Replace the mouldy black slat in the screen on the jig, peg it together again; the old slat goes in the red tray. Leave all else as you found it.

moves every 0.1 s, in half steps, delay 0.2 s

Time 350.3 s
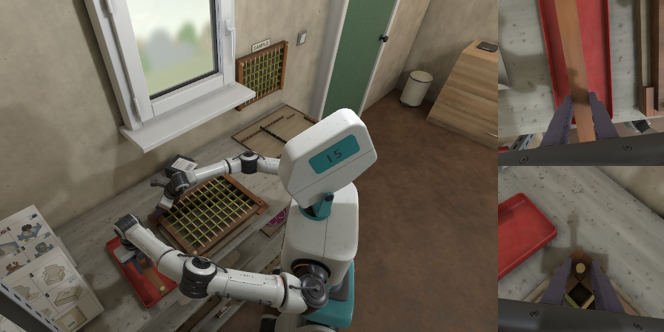C544 R400772450448585507513500599034e504717477 L409762379500600500571500571029e470686335

hold
hold
hold
hold
hold
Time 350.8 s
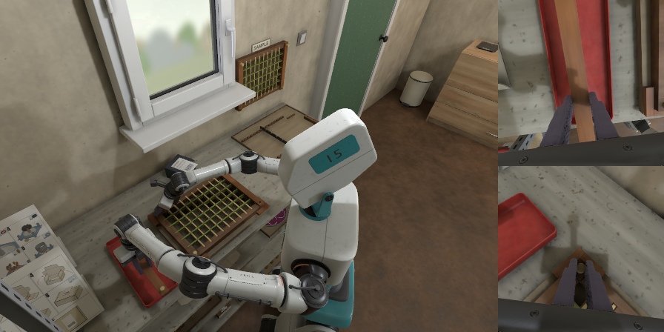C544 R400772450448585507513500599015e504717477 L409762379500600500571500571029e470686335

hold
R500494500
R500486500
R500474500
R502468499
R502462499
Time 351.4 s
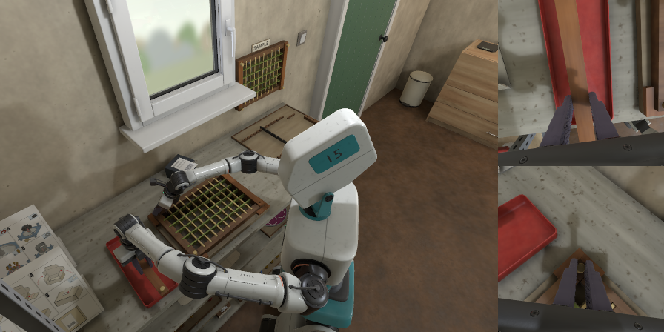C544 R400770450448585507513500599014e504716477 L409762379500600500571500571029e470686335

R503458503
R519456517
R540462535
R559472554
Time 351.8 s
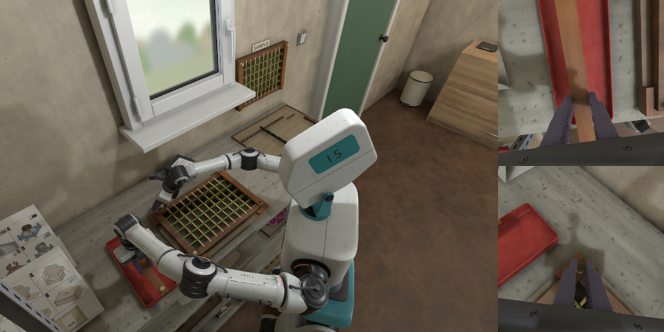C544 R401761451448585507513500599014e504712478 L409762379500600500571500571029e470686335

R574484566
R579494570
R581500569
R581502569
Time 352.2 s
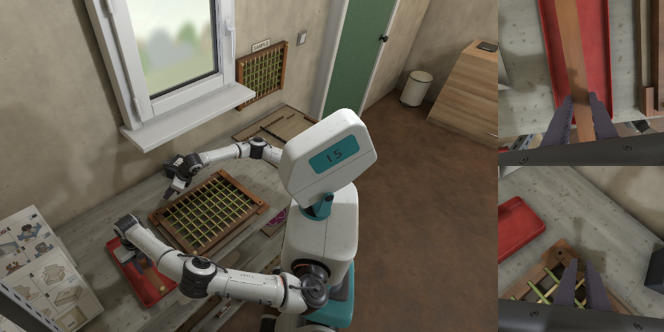C544 R415755463447584507513500599014e512711494 L409762379500600500571500571029e470686335

R581504569
R581502569
R581502569
R580504572
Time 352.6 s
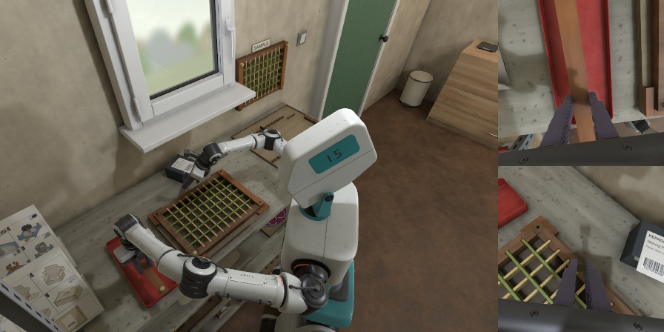C544 R430755477447584507513500599014e528713511 L409762379500600500571500571029e470686335

R580502572
R581502569
R580502567
R579502568
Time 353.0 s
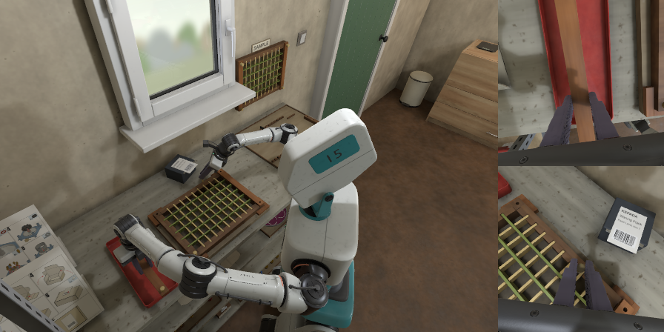C544 R450755494447585507513500599014e549713523 L409762379500600500571500571029e470686335

R576502567
R567502559
R554504547
R535504532
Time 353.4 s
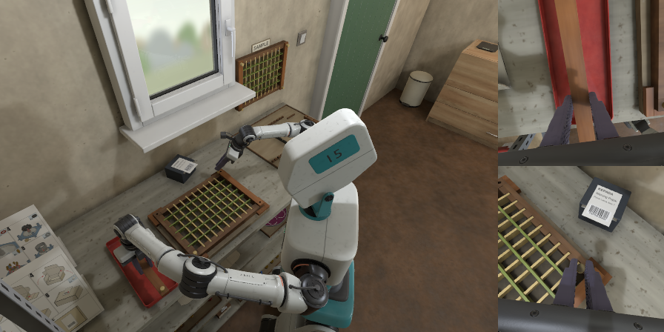C544 R466756508447585507513500599014e571711528 L409762379500600500571500571029e470686335

R519504519
R510502509
hold
hold
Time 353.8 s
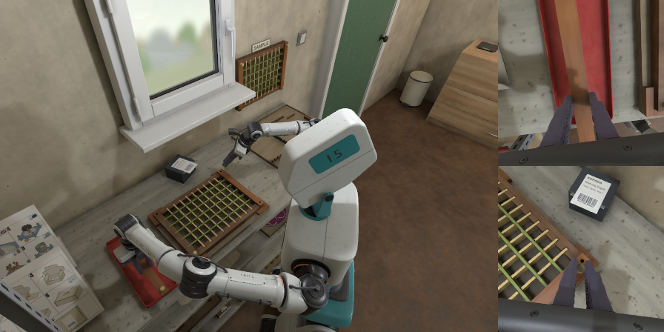C544 R474756516448585507513500599014e582709527 L409762379500600500571500571029e470686335

hold
R495500504
R492500507500498500500
R494500506
hold
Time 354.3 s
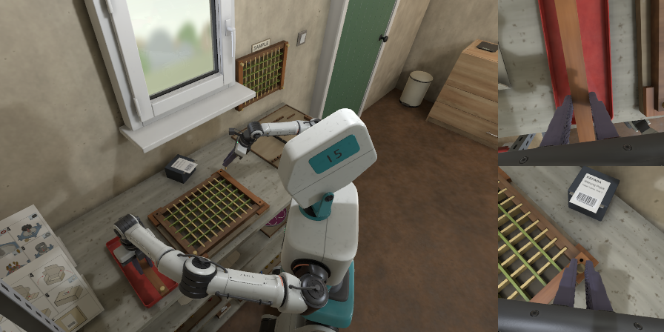C544 R474757516448585507513500599014e582709527 L409762379500600500571500571029e470686335

hold
hold
R484510501
R470518504
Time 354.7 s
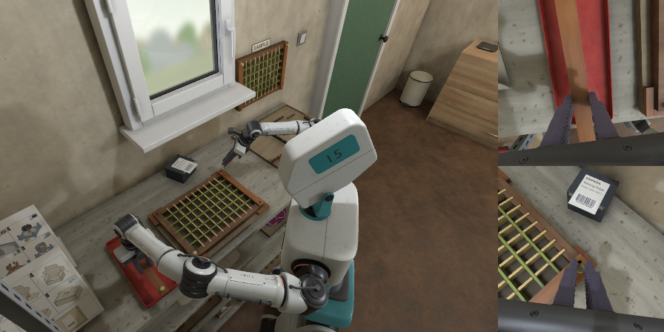C544 R473757517448585507512500599014e582709528 L409762379500600500571500571029e470686335

R472522503
R482522502
R490518501
R498514501
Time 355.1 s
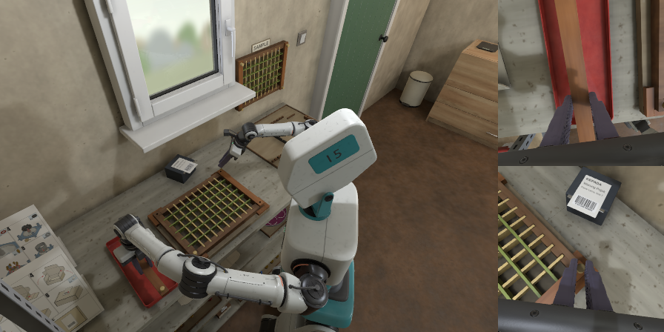C544 R468760517448585507512500599014e577711528 L409762379500600500571500571029e470686335

R500514500
R500514500
R500516500
R500518500
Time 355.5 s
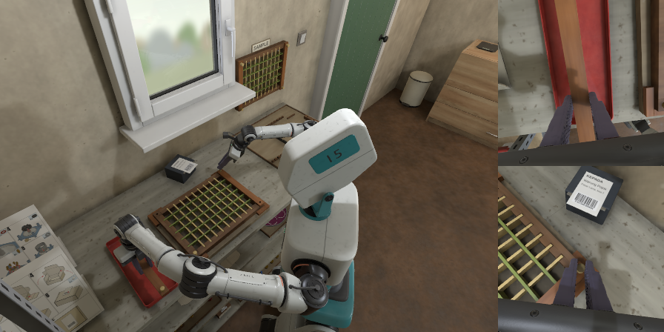C544 R467764517448585507512500599014e576712528 L409762379500600500571500571029e470686335

R500520500
R500518500
R502514499
R500508500
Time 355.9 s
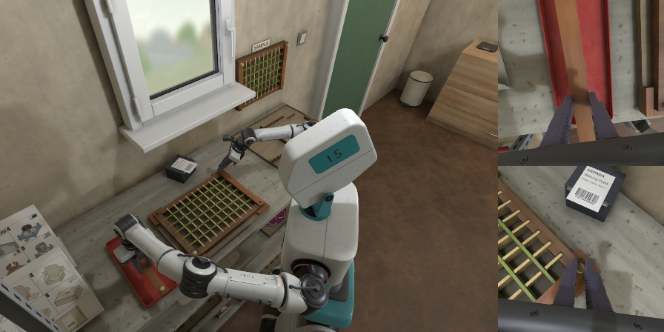C544 R467768517448585507512500599014e576712528 L409762379500600500571500571029e470686335

hold
R500502500
hold
hold
R500502500500500500516
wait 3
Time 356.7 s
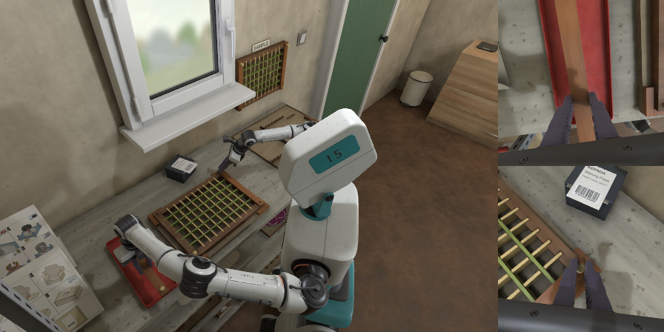C544 R467769517447585507512500599014e577713528 L409762379500600500571500571029e470686335

hold
hold
R500486500
R500462500
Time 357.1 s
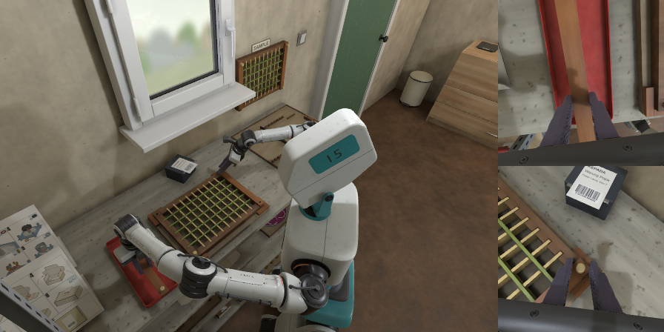C544 R467770517448585507512500599030e577713528 L409762379500600500571500571029e470686335

R499436498500500500504
R501420496
R496422476499502498500e475484502
R489438444499504496500e453484499
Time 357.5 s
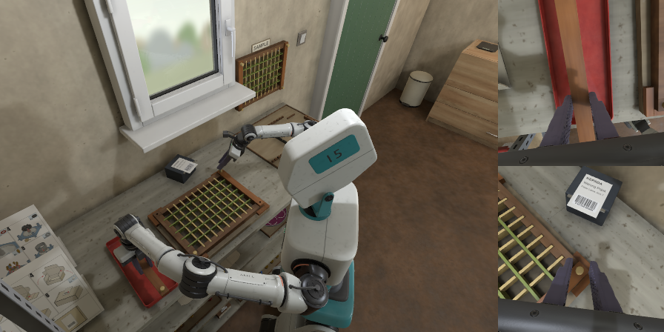C544 R467759517447585507512500599030e576712528 L409762379500600500571500571029e470686335

R484460417497506492500
R483484402499508490500
R481498396499508490500
R480502395499510490500
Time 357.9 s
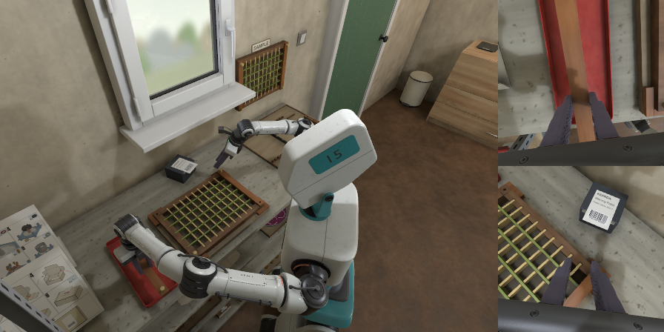C544 R465748503451587508516500599034e567709527 L409762379500600500571500571029e470686335

R482504394498512488500
R484502393495512487500e396486456
R484502393495514485500e399482446 Le502498499
R485502395494516483500
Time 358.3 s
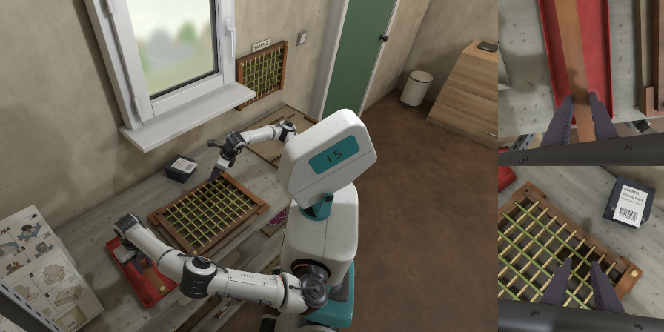C544 R461748480460591511524500597034e545708521 L409762379500600500571500571029e470686335

R484502393493516481500
R484502393492516482500e416476421
R486502393492518482500e427464417
R485502391489520481500e436462414
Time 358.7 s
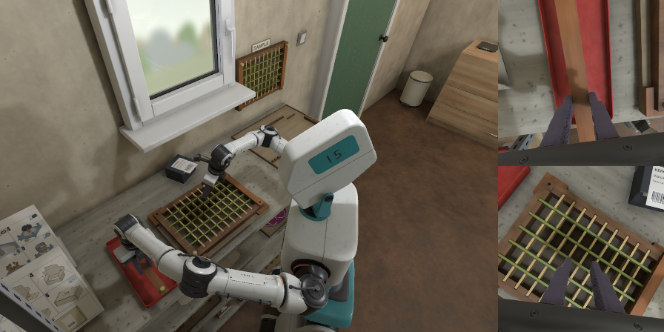C544 R458748456474596510536500593034e523705507 L409762379500600500571500571029e470686335

R485500391486522479500e443470410
R485500391486524479500e451484407
R485500391485524480500
R484500393485524480500
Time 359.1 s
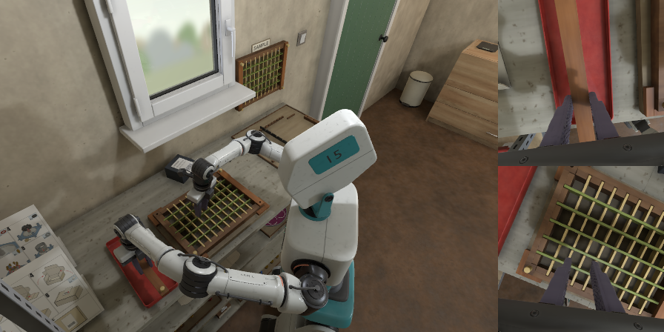C544 R455749432491599506551499586034e509697488 L409762379500600500571500571029e470686335

R486510399483524481500
R488524405481522483500
R490542427485518486500
R493560460491510493500
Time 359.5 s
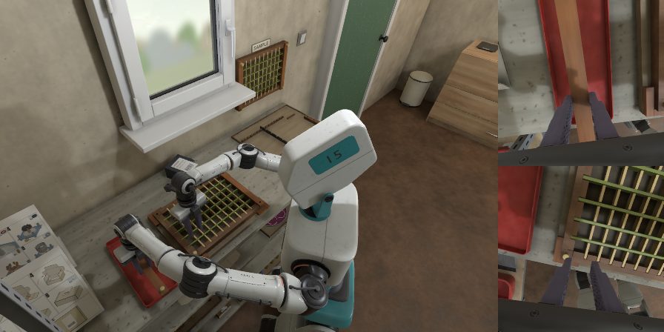C544 R452750408508599494566499575034e500698466 L409762379500600500571500571029e470686335

R495560485
R499540496
R500520500
R499508503
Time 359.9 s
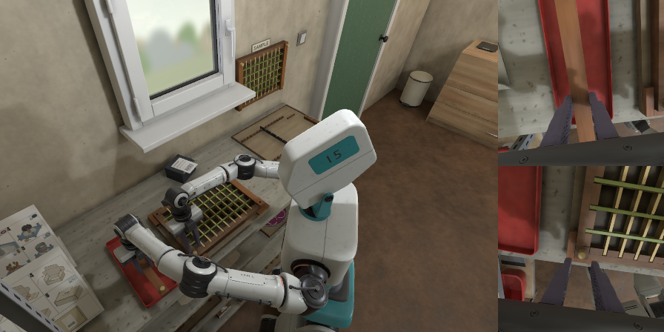C544 R451762400513598488571499571034e499705457 L409762379500600500571500571029e470686335

hold
hold
R500500500
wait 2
R502510499500502500500
R502522499
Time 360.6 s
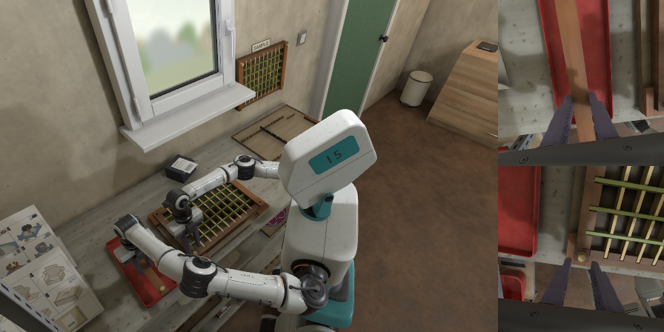C544 R451764400512599488571500571034e499706458 L409762379500600500571500571029e470686335

R503534501
R502538499
R500532500
R500520500
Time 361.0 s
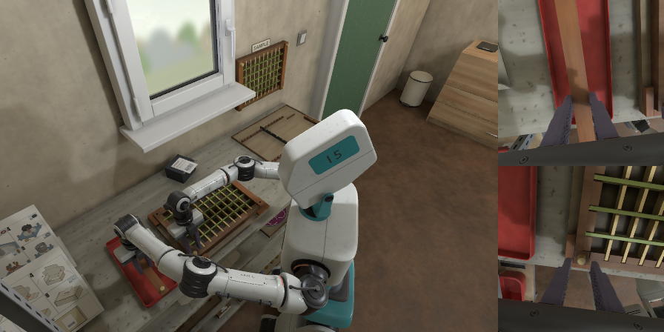C544 R451767400512599488571500570034e499708459 L409762379500600500571500571029e470686335

R498508501
hold
R500500500
R502500499500500500466
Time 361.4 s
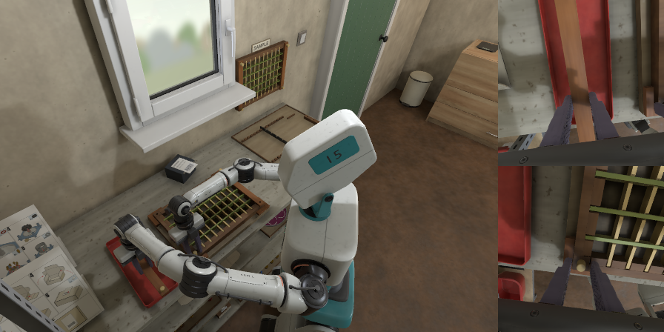C544 R451773400512598488571500570034e499711459 L409762379500600500571500571029e470686335

hold
hold
hold
hold
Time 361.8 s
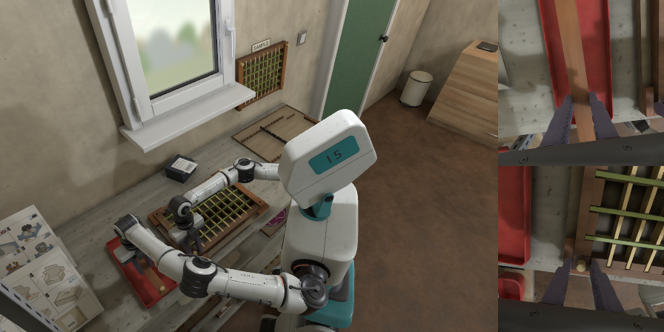C544 R451773400512599488571500570024e499711459 L409762379500600500571500571029e470686335

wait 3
R500494500
R500486500
R500476500
R500468500
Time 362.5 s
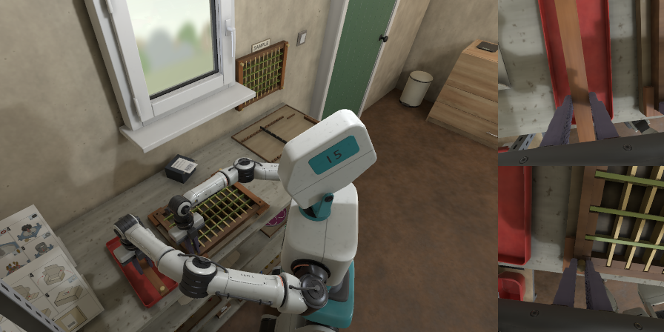C544 R451772400512598488571500570014e499711459 L409762379500600500571500571029e470686335

R500460500 L502500506
R503456503 L506500511
R519458517 L511500519
R535462534 L514498529
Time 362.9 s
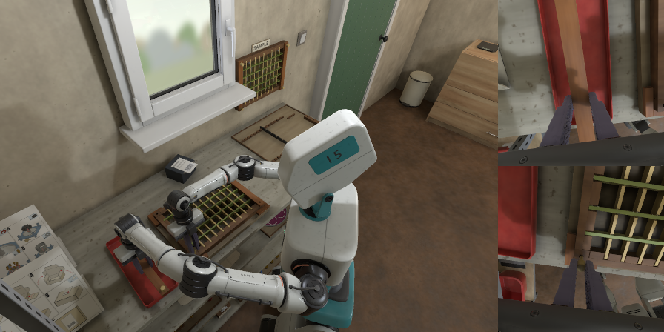C544 R451764401512599488571500570014e499707459 L409762380500600500571500571029e470686336

R553472554 L520498540
R567484566 L524500545
R575494571 L525500548
R575498571 L524498551
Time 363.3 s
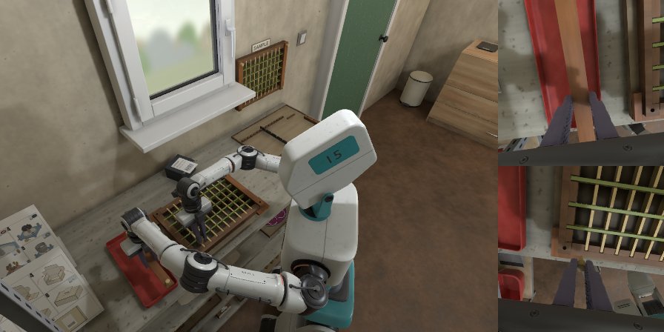C544 R460757410511599488571501570014e501704470 L413762387500600500571500571029e470686338

R575500571 L526498550
R574500572 L525500548
R574500572 L526500550
R575502571 L526502550
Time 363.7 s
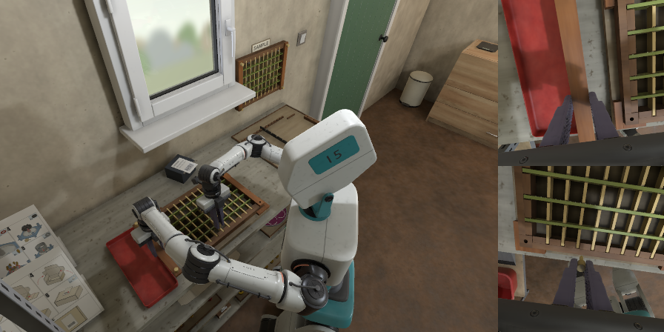C544 R476756426511599488571501570014e510706491 L419762398500600499571501571029e471685344

R574502572 L526504550
R574500572 L525504548
R574500572 L523504549
R575502571 L523506547
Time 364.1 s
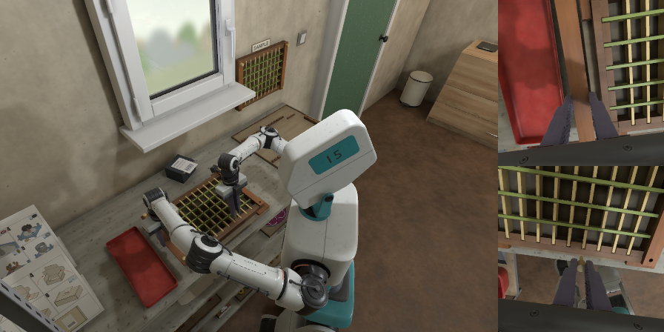C544 R493756442511599487571501570014e524708508 L424763409500600500571501571029e472685351

R573502570 L521508541
R570502567 L516510533
R561502559 L512512521
R548502547 L506512513
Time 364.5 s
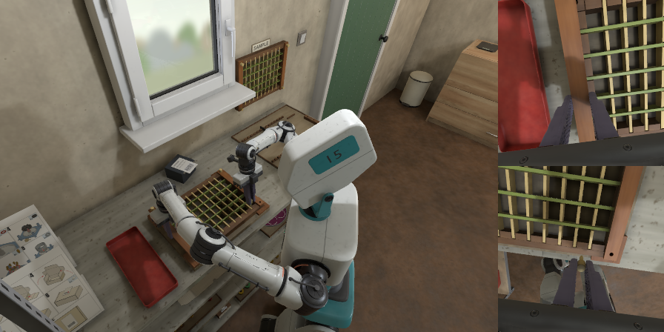C544 R509757457511599487571501570014e544709521 L429764419500600500571500571029e474687359

R532504531 L502508506
R519504519 L501506502
hold
R503502503
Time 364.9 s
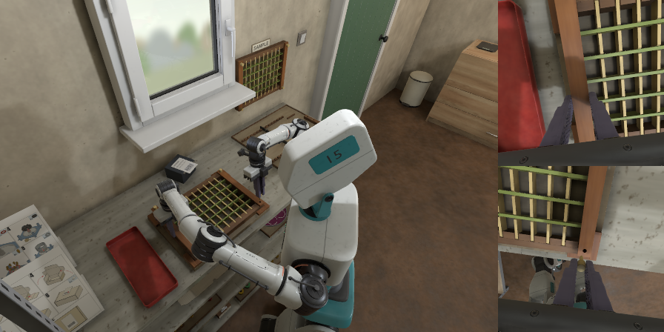C544 R518757467512599488571500570014e561709526 L430766421500600500571500571029e475689361

hold
R500500500
hold
hold
R498508501500498500500 L498502501
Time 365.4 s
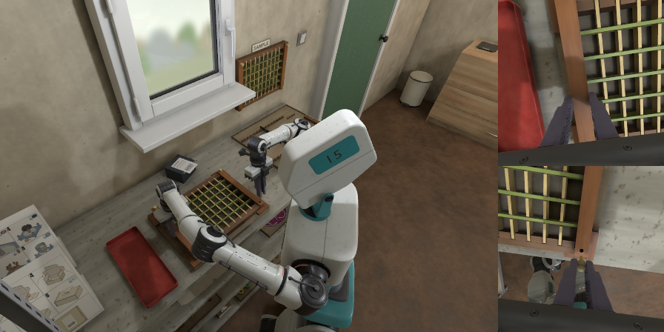C544 R519758467512599488571500570014e563709527 L430767421500600500571500571029e474689361

R496518501 L498504501
R498522501 L500508500
R500520500 L500510500500502500500
R500518500 L500508500
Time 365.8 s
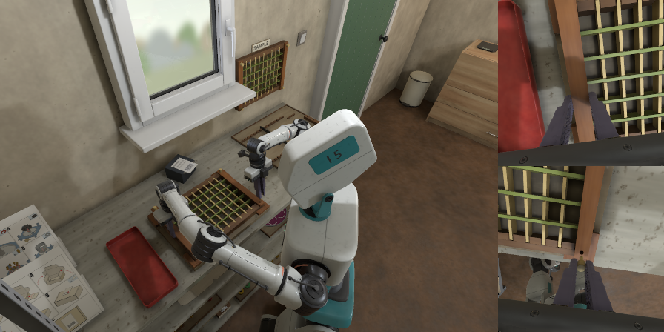C544 R518760467512598488571500571014e563710527 L430767421500600500571500571029e474689362

R500516500 L500506500
R500514500 L500506500
R498512501 L500506500
R500516500 L500506500
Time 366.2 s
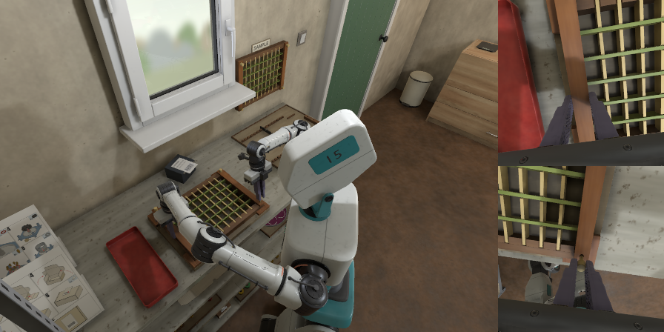C544 R518764467512598488571500571014e563711527 L430769421500600500571500570029e474690362

R500518500 L500508500
R500520500 L500508500
R500520500 L500508500
R500514500 L501508502
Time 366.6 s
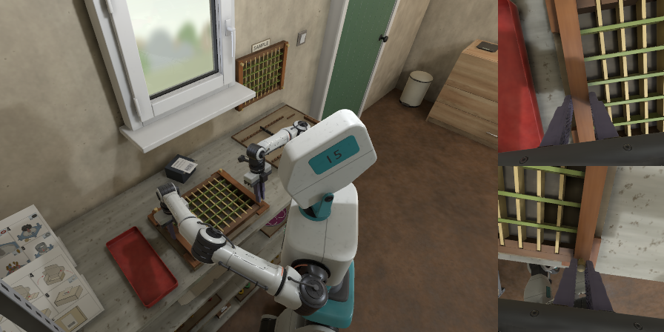C544 R518768467512599488571500571014e564712527 L430771421500600500571500570029e474691362

R500506500 L501508502
R500502500 L500508500
L500506500
L500504500
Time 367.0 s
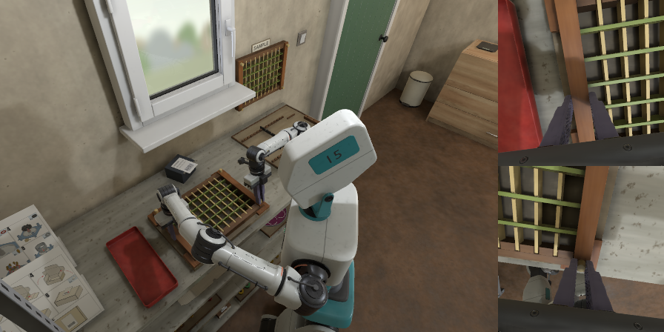C544 R518770467512599488571500571014e564713527 L430773421500600500571500570029e474692362

hold
hold
hold
R500500500500500500516 L502502499500500500521
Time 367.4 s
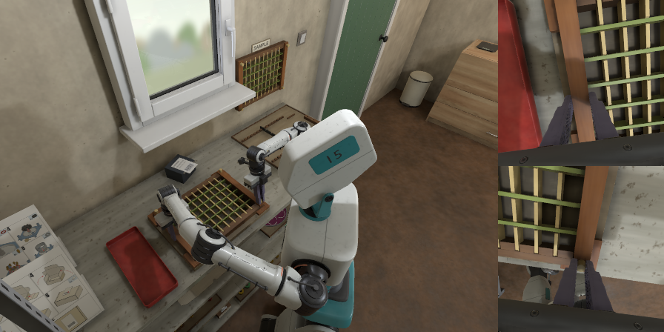C544 R518770467512599488571500571014e564713527 L430773421500600500571500570029e474692362

hold
hold
hold
hold
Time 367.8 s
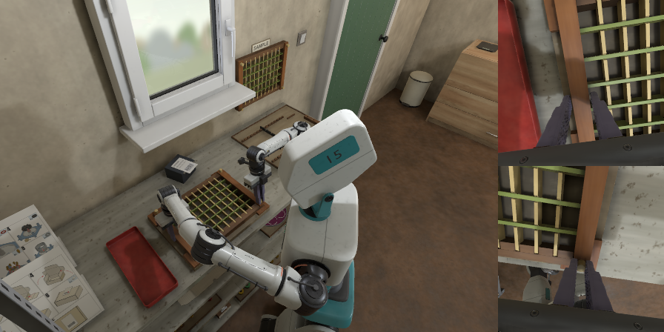C544 R518770467512599488571500571014e564713527 L430774421500600500571500570046e474692361

hold
R500496500 L498494501
R500476500 L498470501
R501450502500500500488 L501444497
R504432511 L501430485
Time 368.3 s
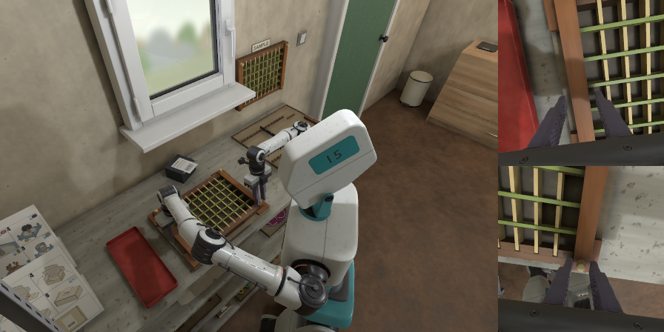C544 R518770467512599488571500571030e564713527 L430774421500600500571500570050e474692361

R511426526 L500430468e503452472
R523442553503500501500 L497442444e499450448
R533464582 L500458422e493456424
R540484596503500501500 L500476409e495464413
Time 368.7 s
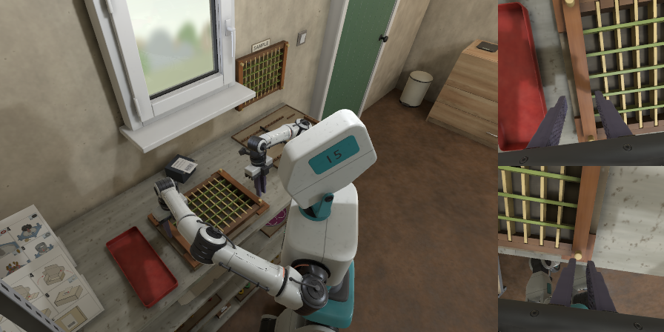C544 R519756470512599488571500571018e566709527 L430759418499600500571500570050e475684358

R541496600503500503500 L500486407
R542500602505500502500 L500494407
R542500602505498502500 L499498411
R539502601505500502500 L499500424
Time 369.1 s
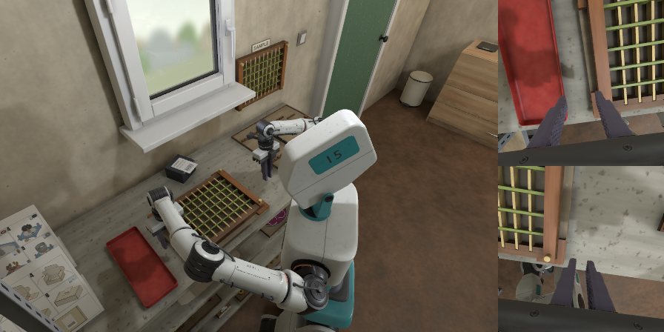C544 R526751488510599489571501571018e587707527 L430753402499600500571500570050e474675338

R540502603505500502500 L499500441
R542502602505500502500 L499500460
R539500601505500502500e541502484 L500500477
R540500603505500502500 L501500489
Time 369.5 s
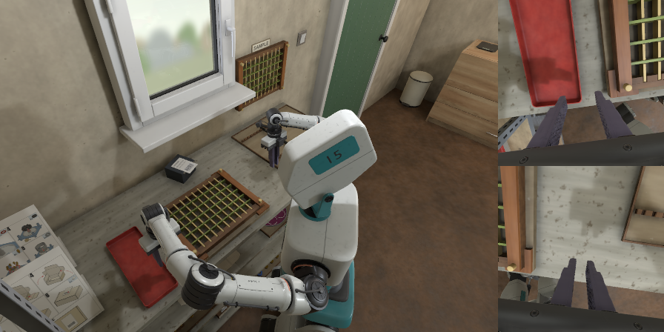C544 R536751513507599492571501571018e604705522 L430753382499600501571500570050e476674323

R540502603505500502500
R540502603505500502500e518488490
R540500603505500502500e509488495
R540500603505500502500
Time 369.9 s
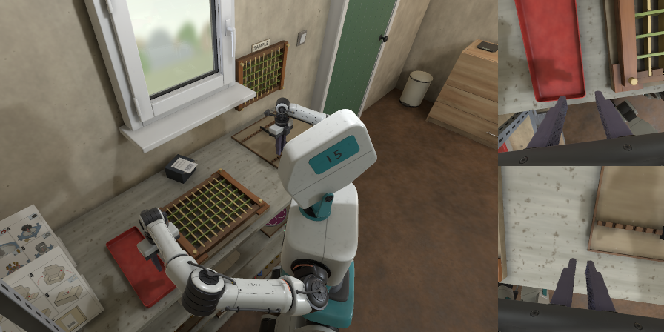C544 R545751533505600494571501571018e612704519 L430753379499600500571500570050e476673320

R540502603505500502500
R538502603505498502500
R537502601508498504500
R537510600
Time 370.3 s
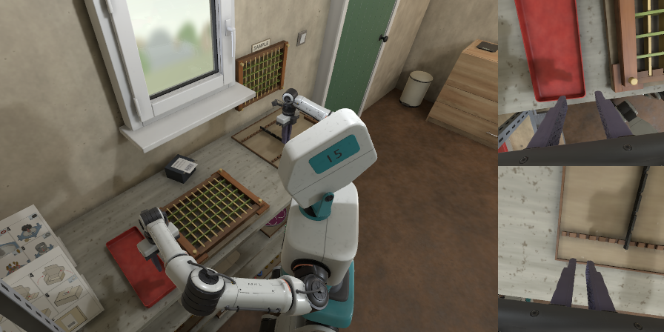C544 R555751558503600496571501570018e612702519 L430753379500600500571500570050e476673321

R535524596505500502500
R523556572
R513584544504500501500
R503588520e501512502
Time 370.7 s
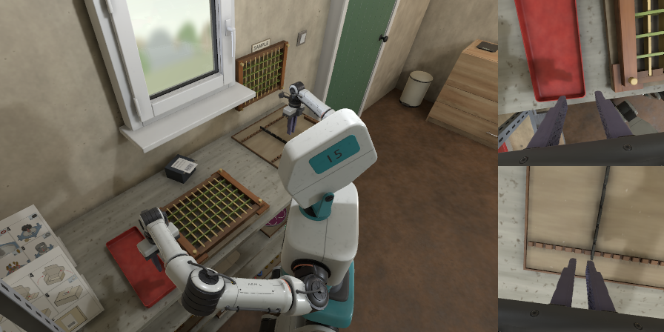C544 R564754580500600498571501571018e606702521 L430753379500600500571500570050e476673321

R498576505e504510499
R496552499
R500530500
R500514500
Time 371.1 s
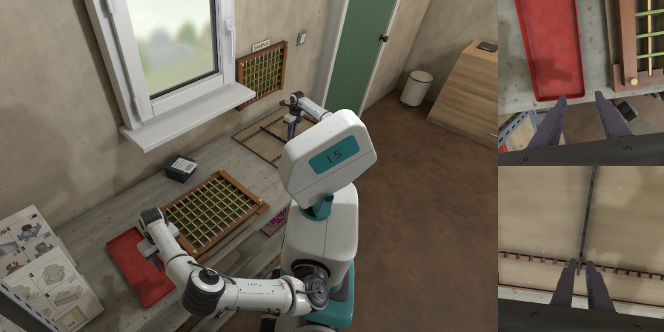C544 R566772586500600499571500571018e605704522 L430753379500600500571500570050e476673321

R498506501
hold
hold
hold
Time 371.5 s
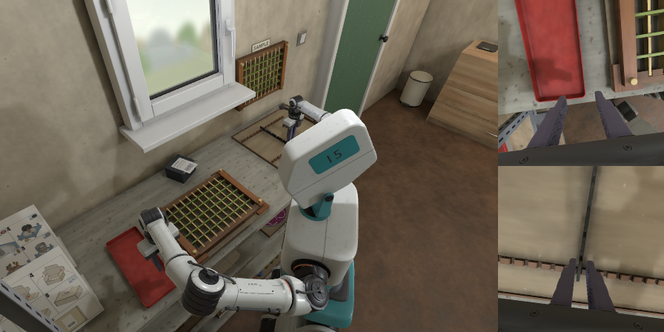C544 R566776586500600500571500571018e605704522 L430753379500600500571500570050e476673321

R500506500
R498516501
R498526501
R498530501
R500524500
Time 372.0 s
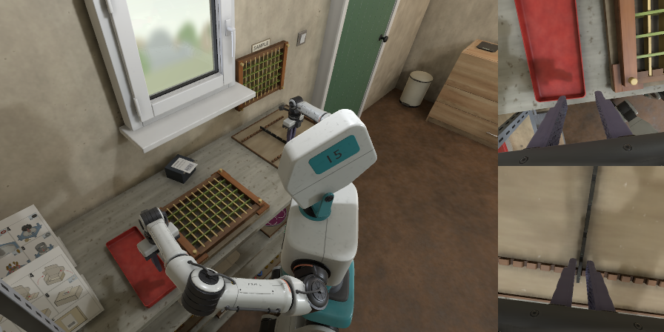C544 R566778586500600500571500571018e605704522 L430753379500600500571500570050e476673321

R500514500
R500508500
hold
hold
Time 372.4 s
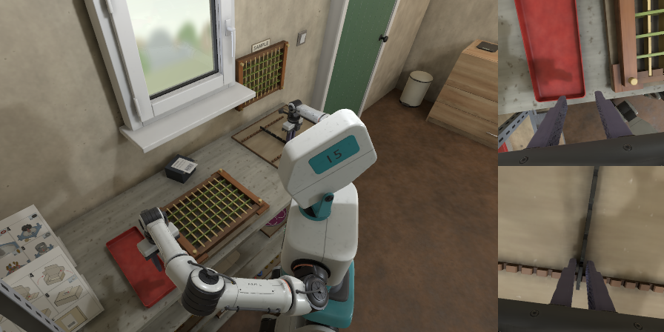C544 R565783586500600500571500571018e604705522 L430753379500600500571500570050e476673321

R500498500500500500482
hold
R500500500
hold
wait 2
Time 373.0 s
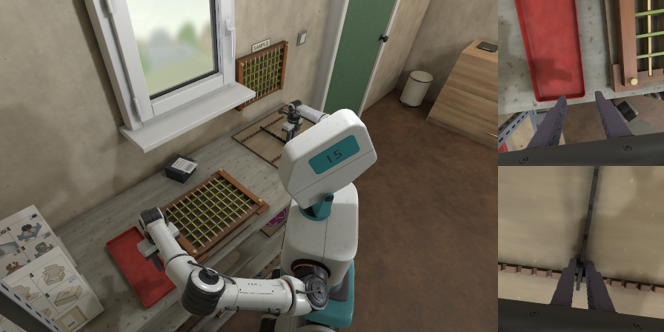C544 R565783586500600500571500571008e604705522 L430753379500600500571500570050e476673321

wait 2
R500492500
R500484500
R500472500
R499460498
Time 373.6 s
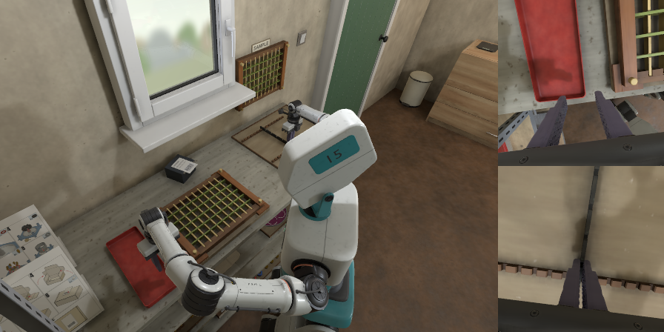C544 R565783586500600500571500571005e604705522 L430753379500600500571500570050e476673321

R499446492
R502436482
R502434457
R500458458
